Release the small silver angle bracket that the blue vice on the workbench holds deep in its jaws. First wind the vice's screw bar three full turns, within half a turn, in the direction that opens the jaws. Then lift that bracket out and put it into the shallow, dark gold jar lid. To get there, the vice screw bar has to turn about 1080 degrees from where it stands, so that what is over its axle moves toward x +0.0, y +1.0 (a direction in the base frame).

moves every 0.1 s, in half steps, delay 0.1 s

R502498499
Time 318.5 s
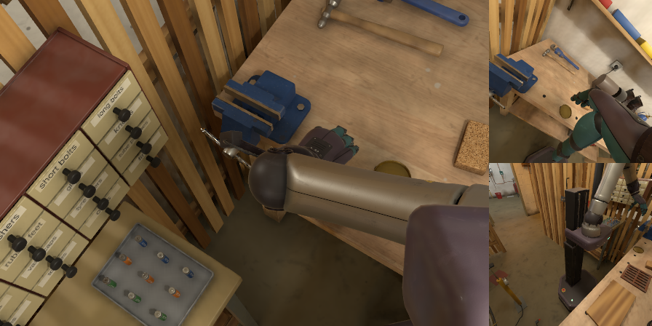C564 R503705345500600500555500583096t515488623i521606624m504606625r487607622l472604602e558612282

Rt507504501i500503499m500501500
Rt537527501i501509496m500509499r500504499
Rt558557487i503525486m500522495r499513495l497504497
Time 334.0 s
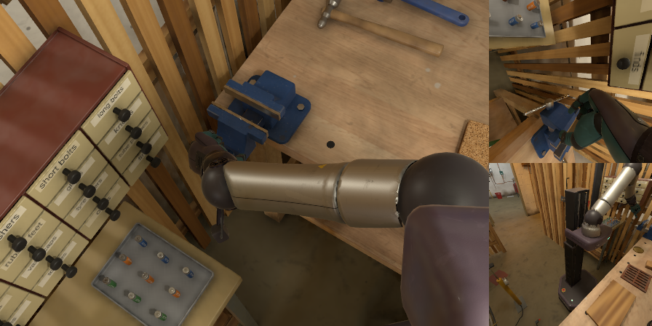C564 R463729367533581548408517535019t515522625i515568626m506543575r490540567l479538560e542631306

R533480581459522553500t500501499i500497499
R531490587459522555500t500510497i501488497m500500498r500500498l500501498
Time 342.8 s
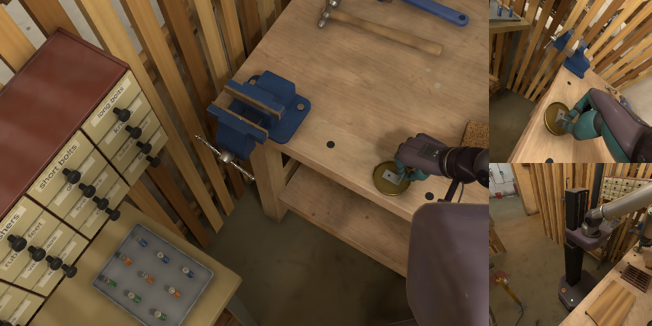C564 R550762365489599508424487563000t515537625i517551626m506544567r490542560l478540554e621641319

hold
R501502496t502506498m500500501r500499501
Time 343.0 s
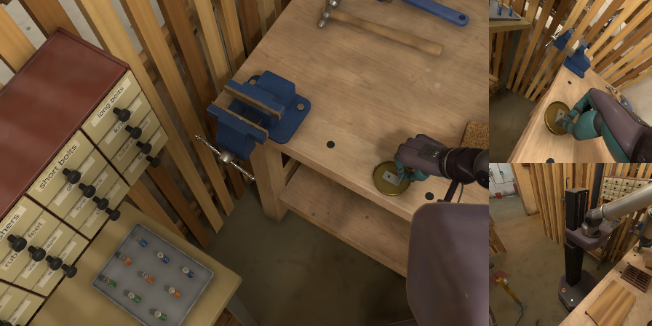C564 R550762365489599508424486563000t515537625i517551626m506544567r490542560l478540554e620642320

Rt502507498i501495498
Ri501494498m500500499r500500499l501500499
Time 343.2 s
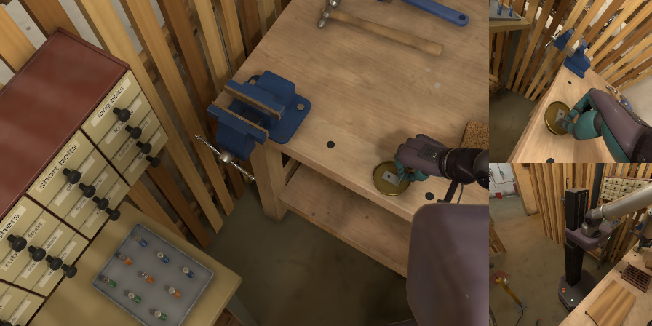C564 R550762365489599508424486563000t515538625i517551626m506544567r490542560l478540554e620642320

Rt501506498i501495498l500500499
Rt500502499i500499500m500500499r500500499
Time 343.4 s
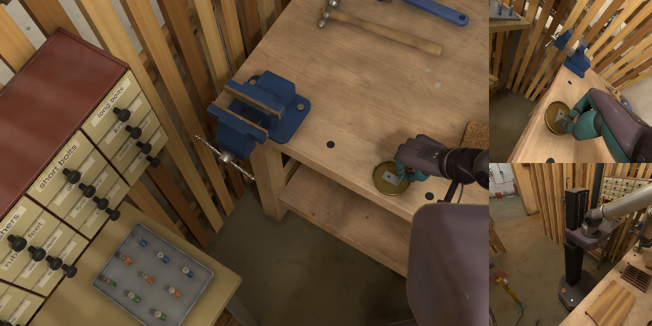C564 R550762365489599508424486563000t515538625i517551625m506544568r490541560l478540554e620642320

Rt500499500i500502501m500500501r500500501l500500501
Rt500497500i499505501l500500501
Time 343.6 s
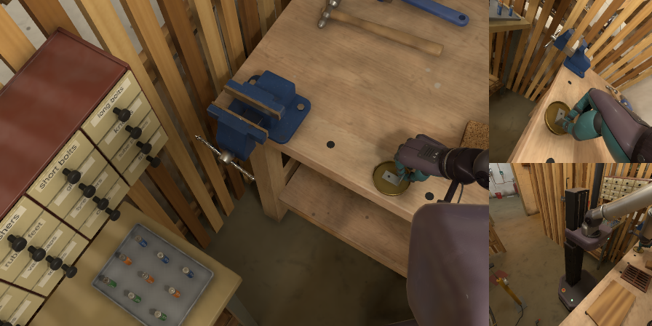C564 R550762365489599508424486563000t515537625i517550625m506544567r490542559l478540554e620642320

Rt500495500i499507501
Rt500491500i497517501m500500503r500500502l500500502
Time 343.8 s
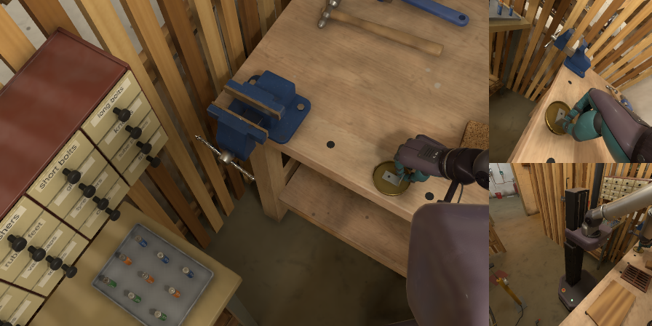C564 R550763365489599508424487563000t515536625i517552626m506544567r490541560l478540554e620642320

Rt500494500i498512500m500500505r500498503l501499503
Rt500499500i499507499m500500505r500498503l501499504
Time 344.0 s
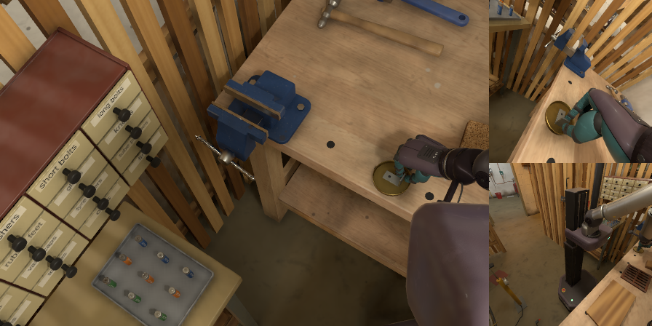C564 R550763365489599508424486563003t515532625i516557627m506544568r490541561l478540555e620642320

Ri500500499m500500502r500499503
Rm500500502
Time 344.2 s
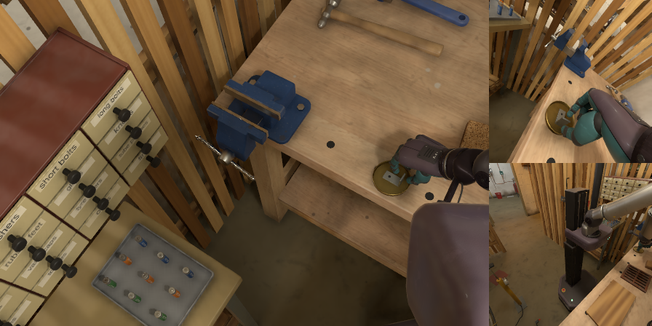C564 R550763365489599508424486563010t515529625i515563626m506544572r490540563l479539557e620642320

R501494498t500496500i500504500r500500502l500500501
R501476498t500493500i500507500
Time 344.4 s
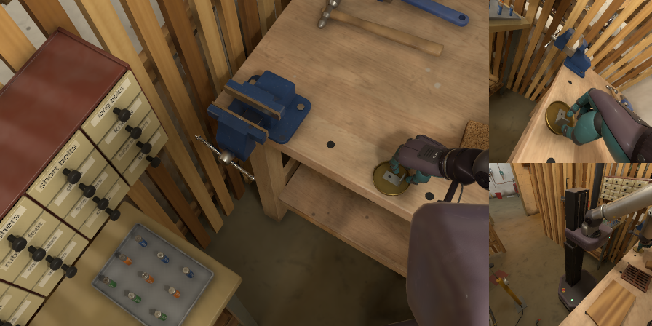C564 R550763365489599508424486563008t515530625i515563626m506544573r490540564l479539559e620642320

R501452496
R501424490
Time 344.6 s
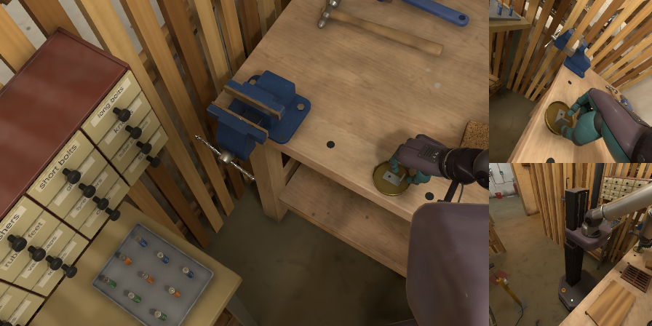C564 R550762365489599508424487563013t515527625i515566626m506544574r491540565l479539559e621642319

R503404480
R507394467
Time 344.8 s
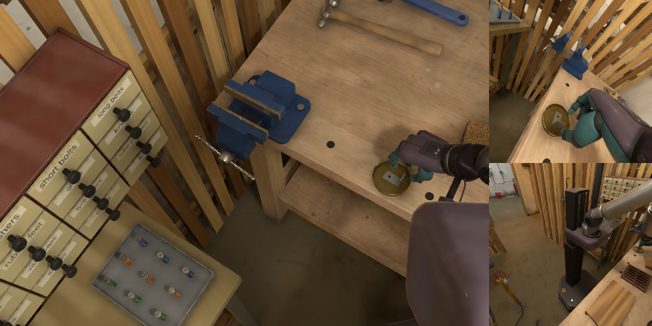C564 R550756365489599508424486563018t515524625i515570626m506544574r491540566l479539559e622638315

R510394455
R511406451
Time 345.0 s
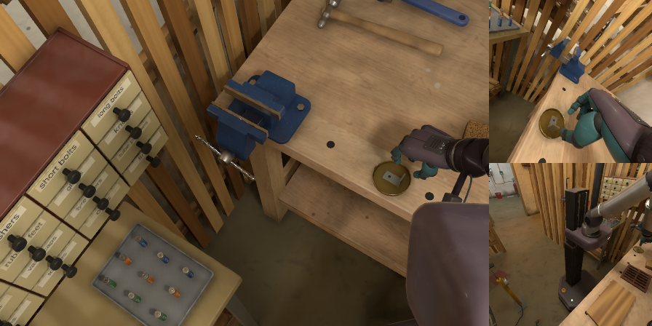C564 R550747363489599508424486563018t515524625i515570626m506544574r491540566l479539559e625634308

R509424457
R508452471
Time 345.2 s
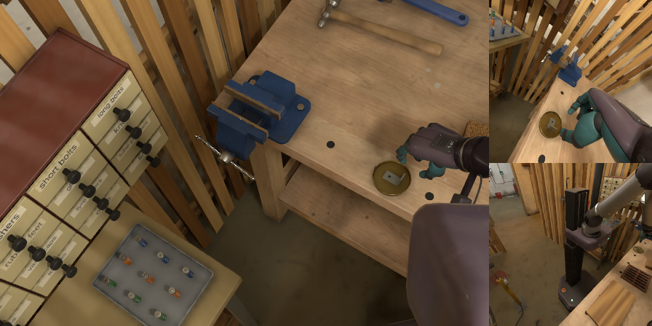C564 R551739359489599509424486563018t515524625i515570626m506544574r491540566l479539559e629630298

hold
hold
